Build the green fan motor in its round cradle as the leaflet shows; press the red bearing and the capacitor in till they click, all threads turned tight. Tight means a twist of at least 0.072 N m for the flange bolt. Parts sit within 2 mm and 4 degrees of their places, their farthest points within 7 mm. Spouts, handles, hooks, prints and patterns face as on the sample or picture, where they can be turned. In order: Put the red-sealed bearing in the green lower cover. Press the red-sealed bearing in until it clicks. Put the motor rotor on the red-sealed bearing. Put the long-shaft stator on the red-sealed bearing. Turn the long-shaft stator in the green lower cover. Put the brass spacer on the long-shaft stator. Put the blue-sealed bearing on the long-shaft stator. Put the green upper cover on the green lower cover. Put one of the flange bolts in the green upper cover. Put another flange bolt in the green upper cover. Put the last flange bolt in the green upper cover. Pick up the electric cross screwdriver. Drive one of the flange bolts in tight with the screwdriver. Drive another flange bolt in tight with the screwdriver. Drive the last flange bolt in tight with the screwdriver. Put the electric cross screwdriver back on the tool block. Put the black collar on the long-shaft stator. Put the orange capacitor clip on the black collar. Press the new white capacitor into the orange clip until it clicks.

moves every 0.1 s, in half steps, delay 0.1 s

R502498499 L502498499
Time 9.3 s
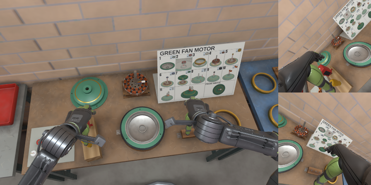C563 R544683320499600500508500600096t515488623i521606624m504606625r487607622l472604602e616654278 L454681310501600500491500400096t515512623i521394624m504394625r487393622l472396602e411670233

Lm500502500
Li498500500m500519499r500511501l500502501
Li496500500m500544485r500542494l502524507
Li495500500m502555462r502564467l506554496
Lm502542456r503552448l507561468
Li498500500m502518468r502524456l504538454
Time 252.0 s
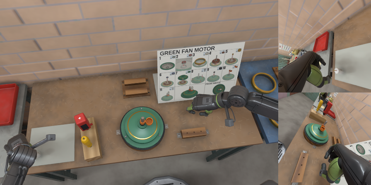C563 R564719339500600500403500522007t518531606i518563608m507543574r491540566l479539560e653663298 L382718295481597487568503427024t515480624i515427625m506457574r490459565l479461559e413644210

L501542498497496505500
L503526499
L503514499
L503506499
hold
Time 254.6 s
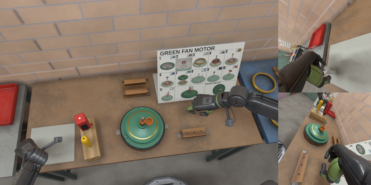C563 R564719339500600500403500522007t518531606i518563608m507543574r491540566l479539560e653663298 L378739296479597484572504430024t515480624i515427625m506457574r490459565l479461559e412655220

L503500499500500500500
hold
hold
Lt500496501i500503501
hold
Lt500496500i500504500
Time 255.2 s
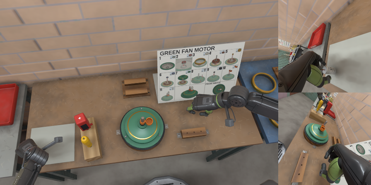C563 R564719339500600500403500522007t518531606i518563608m507543574r491540566l479539560e653663298 L378740296479597484572504431023t515480624i515427625m506457574r490459565l479461559e412656220

Lt500495500i500506500
Lt500495500i500506500
Li500505500
Lt500495500i500506500
Lt500497499i500505499
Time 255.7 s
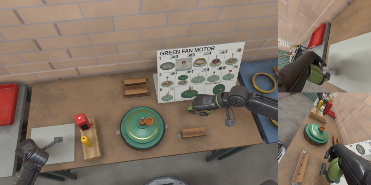C563 R564719339500600500403500522007t518531606i518563608m507543574r491540566l479539560e653663298 L378740296479597484572504431013t515473625i515434626m507457574r490459565l479461559e412656220

Lt500490497i501511497m500500498r500500499l500500499
Lt501484495i502516494m500500497r500500497l501500497
Lt502482495i503517494m500500497
Lt502481494i503517494m500500497r500500497
Lm500500497r500500497l501500497
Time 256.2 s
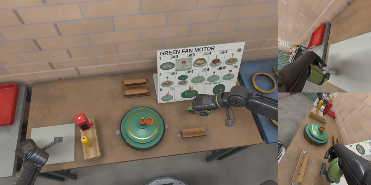C563 R564719339500600500403500522007t518531606i518563608m507543574r491540566l479539560e653663298 L378740296480597484572504431011t515472624i515437625m507456571r490459563l479461557e412656220

Lm500500497
Lt501482495m500500497r500500497
Lm500500497r500499497l500500498
hold
Lm500500497r500499498l500499498
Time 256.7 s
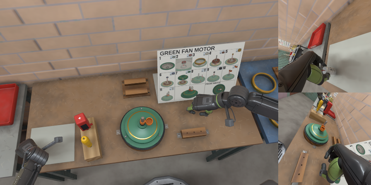C563 R564719339500600500403500522007t518531606i518563608m507543574r491540566l479539560e653663298 L378740296480597484572504431010t515472624i515437625m507456566r490459559l479461553e412656220

hold
Lm500499498r499499498l500499499
hold
L502488496
L502476496m500499499r500499499l500499500
L503464499500504500500
L503458499500514500500
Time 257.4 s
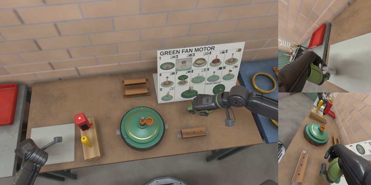C563 R564719339500600500403500522007t518531606i518563608m507543574r491540566l479539560e653663298 L378738295480597484572504431011t515472624i515437625m507455563r490458556l479460551e412655219

L507452499500524500500
L514444498500532500500
L522438500500536500500
L528436503500536500500
L534440504500538500500e509470471
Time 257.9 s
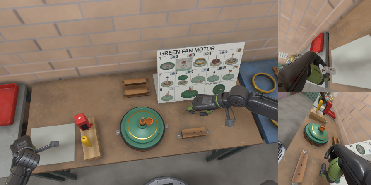C563 R564719339500600500403500522007t518531606i518563608m507543574r491540566l479539560e653663298 L381725296476597489554504416011t515472624i515437625m507454563r490457556l478459551e413646212

L538444504500538500500
L542448506500538500500
L546452506498538499500
L551456506498538499500
L554456508500538500500
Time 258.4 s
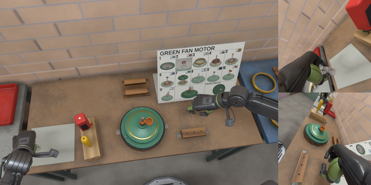C563 R564719339500600500403500522007t518531606i518563608m507543574r491540566l479539560e653663298 L391710299474596498522504403011t515472624i515437625m507454563r490457556l478459551e415638206

L556460509500538500500
L556462509498538499500
L556464509498538499500
L558466510501540498500
L560470511501540498500
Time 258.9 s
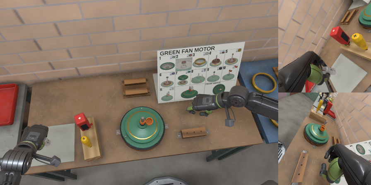C563 R564719339500600500403500522007t518531606i518563608m507543574r491540566l479539560e653663298 L405700302475597507487503401011t515472624i515437625m507454563r490457556l478459551e417634203

L560472511500538500500
L560472511500538500500
L561472509500538500500
L562476510500538500500
L562478512500538500500
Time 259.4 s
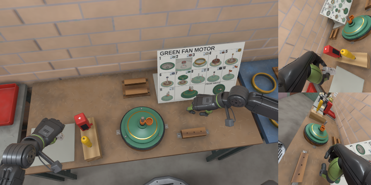C563 R564719339500600500403500522007t518531606i518563608m507543574r491540566l479539560e653663298 L421693306479597515453504412011t515472624i515437625m507454563r490457556l478459551e416638205

L562480512500536500500
L562480512500536500500
L562482512500538500500
L562482512500538500500
L561484514500536500500
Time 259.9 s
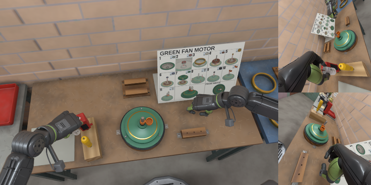C563 R564719339500600500403500522007t518531606i518563608m507543574r491540566l479539560e653663298 L438688310485596522425504434011t515472624i515437625m507454563r490457556l478459551e413646213

L562486515500536500500
L563488513500538500500
L563488513500538500500
L563490513500536500500e507538569
L563492513500536500500e510532571
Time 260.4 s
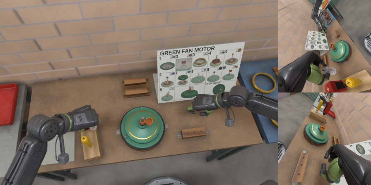C563 R564719339500600500403500522007t518531606i518563608m507543574r491540566l479539560e653663298 L455685314494597525407504464011t515472624i515437625m507454563r490457556l478459551e412657228

L562494515500538500500e514528573
L562496515500538500500
L565494514500538500500
L565496514500538500500
L563500513500536500500
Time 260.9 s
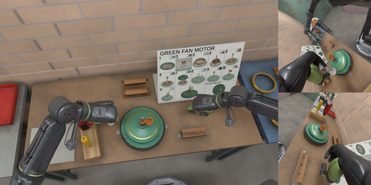C563 R564719339500600500403500522007t518531606i518563608m507543574r491540566l479539560e653663298 L472684319503597526400504499011t515472624i515437625m507454563r490457556l478459551e416665248

L563500513500536500500
L562502515500538500500t502482495l500499500
L562504515500538500500
L562508515500536500500
L562510515500536500500
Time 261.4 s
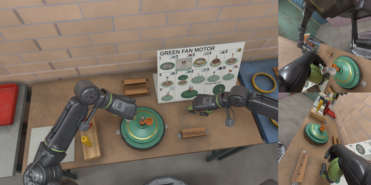C563 R564719339500600500403500522007t518531606i518563608m507543574r491540566l479539560e653663298 L489686323512597523406504533011t515472624i515437625m507454563r490457556l478458551e426670268

L561514514500538500500
L561518514500538500500
L555524511500536500500
L543528509500532500500
L527528505500524500500
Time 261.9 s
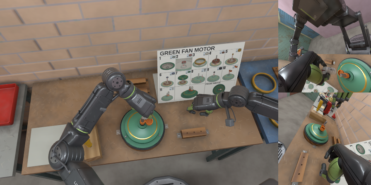C563 R565719339500600500403500522007t518531606i518563608m507543574r491540566l479539560e653663298 L506691327519597517423504564011t515472624i515437625m507454563r490457556l478458551e441673283

L513526500500518500500
L504522500
L501518498
L499512497502500501500
hold
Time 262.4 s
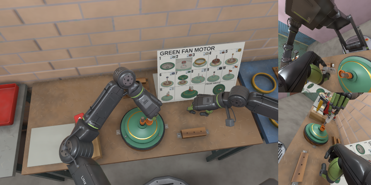C563 R565719339499600500403499522007t518531606i518563608m507543574r491540566l479539560e653663298 L510698328522597514433504574011t515472624i515437625m507454563r490457556l478458551e446675286

L498498499500500500500
hold
hold
L497510501502500496500t503474491i504524491
L496522503503500495500t504469488i505529488
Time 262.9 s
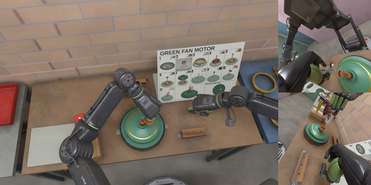C563 R565719339499600500403499522007t518531606i518563608m507543574r491540566l479539560e653663298 L510699329521597514433504574011t515472624i515437625m507454563r490457556l478458551e446676286

L495532502t504468487i505530487e494510490
L495532502503500499500
L497528501
L501522498
L501516498
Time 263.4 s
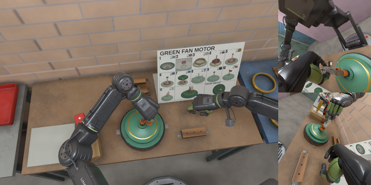C563 R565719339499600500403500522007t518531606i518563608m507543574r491540566l479539560e653662298 L509707330524596516433504574010t515470624i516436626m507454563r490457556l478458551e445679284

L499510497
L499504497
hold
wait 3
L497498496
hold
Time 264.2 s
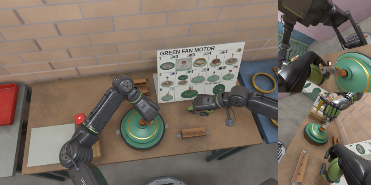C563 R565719339499600500403499522007t518531606i518563608m507543574r491540566l479539560e653662298 L509710330523596516433504574010t515470624i516436626m507454563r490457556l478458551e445680283

hold
hold
L501502498
L501508498499500497500
L501510498
L499508497500500500500
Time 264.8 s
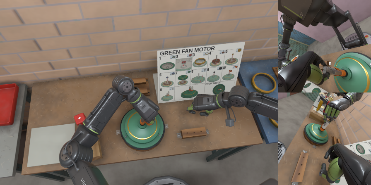C563 R565719339499600500403499522007t518531606i518563608m507543574r491540566l479539560e653662298 L509711330524596516433504574010t515470624i516436626m507454563r490457556l478458551e445681283

L499508497
L499510497
L501510498
L501512498499500502500t505470487
hold
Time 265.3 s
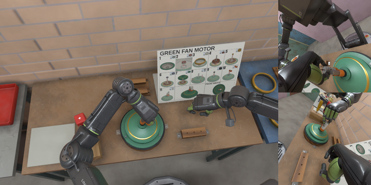C563 R565719339499600500403499522007t518531606i518563608m507543574r491540566l479539560e653662298 L509713330524596516433504574010t515470624i516436626m507454563r490457556l478458551e445682283

hold
hold
L499508497500498500500
L499510497499496502500
L499514497499496502500
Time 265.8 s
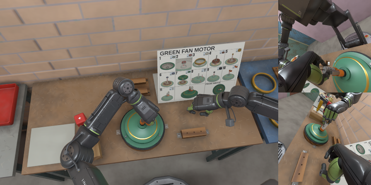C563 R565719339499600500403499522007t518531606i518563608m507543574r491540566l479539560e653662298 L509714330524596516432504574010t515470624i516436626m507454563r490457556l478458551e446682283

L501518498
L501522498
L498524499
L498522499t504471489i505531486
hold
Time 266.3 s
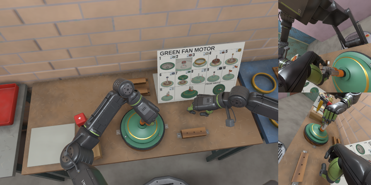C563 R565719338499600500403499522007t518531606i518563608m507543574r491540566l479539560e653662298 L510715330523596517431504572010t514470623i516436626m507454563r490457556l478458551e445683282

L498520499497500501500
hold
hold
L499522497499498502500
L500524496499496502500
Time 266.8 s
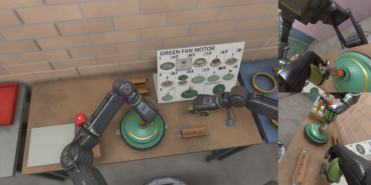C563 R565719339499600500403499522007t518531606i518563608m507543574r491540566l479539560e653663298 L509715330523596516431504572010t513470623i515436625m507454563r490457556l478458551e446683282

L499528497
L499524497
hold
hold
L499524497497500501500
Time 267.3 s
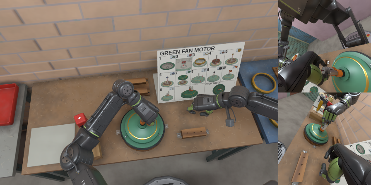C563 R565719339499600500403499522007t518531606i518563608m507543574r491540566l479539560e653662298 L510716330523596517430504571010t513470623i515437625m507454562r490457556l478458551e445683282

hold
L499522497t504477492i504524491
L499512497t501492498i501508498
L499502497t500501500i500499500
L500500496t500503500i500497500
Lt500505500i500496500
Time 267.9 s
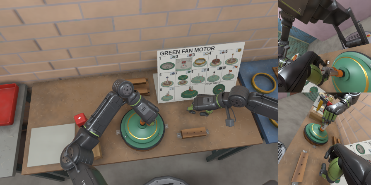C563 R565719339499600500403500522007t518531606i518563608m507543574r491540566l479539560e653663298 L509716330523596516430505571012t512471623i515435625m507454562r490457556l478458551e445683282

Lt502509501i500491500m500502504r500502504l501502503
L499494497i500493500m500501506r500501504l500501503
L499478497t502504501i500496500r500502507l500501504
L501460498t501500500m499500506l500501502
L499450497m499500505r500500504l501502504
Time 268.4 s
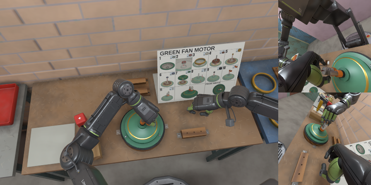C563 R565719339499600500403499522007t518531606i518563608m507543574r491540566l479539560e653662298 L510714329523596516430505571025t514481624i515427625m507456568r490459560l478459554e445683282

L493450496m500501505r500500502
L464462488m500500502r500500502
L434480479m500500502l500500502e457484471
L416496472r500500501
L416504472r500500501
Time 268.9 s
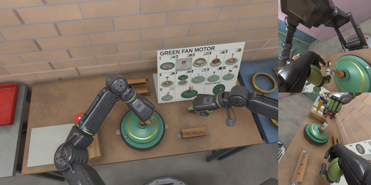C563 R565719339499600500403499522007t518531606i518563608m507543574r491540566l479539560e653662298 L502704327523596516430505571023t515480624i515427625m506456573r490460565l479461558e440678280

L433504476
L454500485
L473496491
L485494494
L493496496
